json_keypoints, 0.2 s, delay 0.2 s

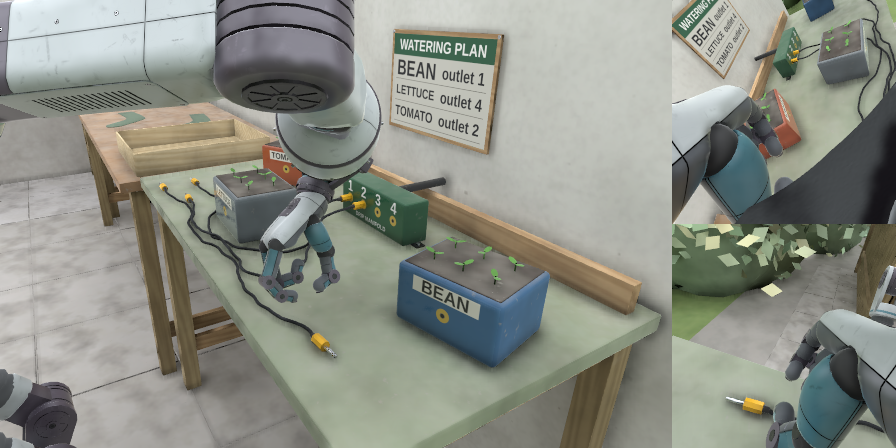R 525 -348 888, 2 -43 -90, -100 -6 1, 16, tips 24 32 133, 25 84 135, 9 54 93. L 640 621 1107, 0 0 -100, -49 87 0, 16, tips 25 -33 133, 25 -84 135, 8 -54 93. Base. Camera 226 -945 1306, 47 79 -40, 86 -51 0
{"right": {"points": [522.4, -296.5, 996.4, 542.9, -346.6, 887.8, 506.7, -348.8, 888.1], "thumb": [23.7, 32.4, 133.0], "index": [25.4, 84.0, 135.4], "middle": [8.7, 54.0, 92.6]}, "left": {"points": [639.8, 620.8, 1226.8, 631.5, 636.9, 1106.9, 649.1, 605.7, 1106.8], "thumb": [24.5, -32.9, 133.1], "index": [25.5, -83.9, 135.1], "middle": [8.3, -54.3, 93.2]}, "base": [0.0, 0.0, 0.000]}

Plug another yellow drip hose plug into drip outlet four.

{"right": {"points": [522.0, -306.8, 981.9, 542.9, -356.7, 873.2, 506.3, -358.9, 873.4], "index": [25.2, 84.8, 134.9], "middle": [8.7, 54.0, 92.7]}, "left": {"points": [639.8, 620.8, 1226.6, 631.4, 637.0, 1106.7, 649.2, 605.7, 1106.6], "thumb": [24.8, -32.7, 133.2], "index": [25.7, -84.4, 135.0], "middle": [8.2, -54.3, 93.4]}, "base": [0.1, 0.0, 0.000]}
